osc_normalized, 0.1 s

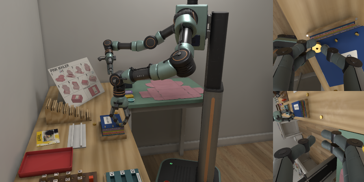R 577 15 216, -31 71 -63, 25 -58 -78, 10, tips 0 -14 146, 12 13 146, -12 13 146. L 351 503 86, 0 0 -100, 100 7 0, 8, tips 0 13 145, 12 -12 147, -12 -13 146. Base. Camera -32 1619 668, 24 -91 -33, -97 -25 -1

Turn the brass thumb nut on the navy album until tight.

[0.000, 0.000, 0.000, 0.000, 0.000, 0.000, 0.84, 0.000, 0.000, 0.000, 0.000, 0.000, 0.000, 0.000, 0.000, 0.000, -0.006, -0.001, 0.005, -0.001, 0.002, 0.161, 1.00, 0.000, 0.034, 0.018, 0.000, -0.024, 0.010, 0.000, -0.020, 0.009, 0.000, 0.000, 0.000]
